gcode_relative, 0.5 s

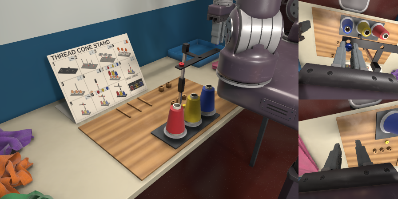R 289 -235 211, -1 0 -100, -1 100 0, 36. L 286 -53 355, -1 1 -100, 0 100 1, 17. Base. Camera -178 746 656, 61 -59 -53, -70 -71 0

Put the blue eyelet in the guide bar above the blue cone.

T1 G91 G1 X0.0 Y-0.1 Z0.0
T2 G91 G1 X-1.3 Y0.5 Z-23.3 A0.0 B0.0 C0.0 S10.8
